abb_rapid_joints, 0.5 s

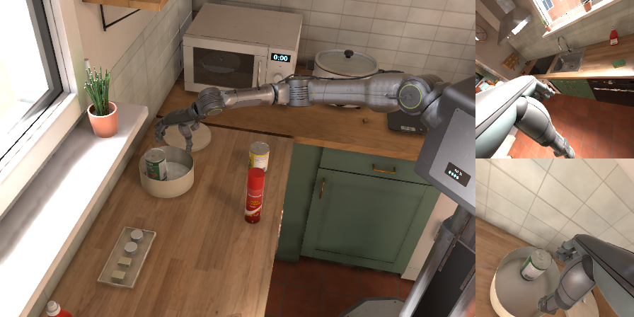R joints 13 64 78 30 -68 52, 588 -818 164, 6 -9 -99, 58 -81 11, 96, tips 18 -1 148, 25 112 149, 5 113 149, -15 113 145, -33 114 127. L joints 23 135 124 119 -55 37, 441 404 599, 0 0 -100, -100 0 0, 114, tips 18 13 147, 25 -124 148, 5 -124 149, -15 -125 145, -33 -123 122. Torso joints 904. Camera 1154 352 1203, -45 -62 -65, -83 56 4
T_ROB_R: MoveAbsJ [13.1,64.4,77.9,29.9,-68.1,51.6], vmax, fine, tool0;
T_ROB_R: g_MoveTo 96.5;
T_ROB_R: Set_thumb [18.3,-1.5,147.7];
T_ROB_R: Set_index [24.7,112.4,149.3];
T_ROB_R: Set_middle [4.6,113.2,148.7];
T_ROB_R: Set_ring [-15.2,113.5,144.9];
T_ROB_R: Set_little [-32.8,114.2,126.8];
T_ROB_L: MoveAbsJ [22.9,135.4,123.9,119.0,-54.8,37.1], vmax, fine, tool0;
T_ROB_L: g_MoveTo 114.2;
T_ROB_L: Set_thumb [17.9,12.6,147.0];
T_ROB_L: Set_index [25.1,-124.1,148.4];
T_ROB_L: Set_middle [4.8,-124.5,149.1];
T_ROB_L: Set_ring [-14.9,-125.1,144.7];
T_ROB_L: Set_little [-33.4,-122.9,122.4];
Set_torso [904.1];

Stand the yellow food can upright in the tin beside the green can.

T_ROB_R: MoveAbsJ [-4.8,70.7,104.2,25.7,-87.0,86.1], vmax, fine, tool0;
T_ROB_R: g_MoveTo 96.8;
T_ROB_R: Set_middle [4.5,113.0,148.6];
T_ROB_R: Set_ring [-15.1,113.5,144.2];
T_ROB_R: Set_little [-32.7,114.4,126.9];
T_ROB_L: MoveAbsJ [22.6,135.6,123.8,119.1,-54.4,37.0], vmax, fine, tool0;
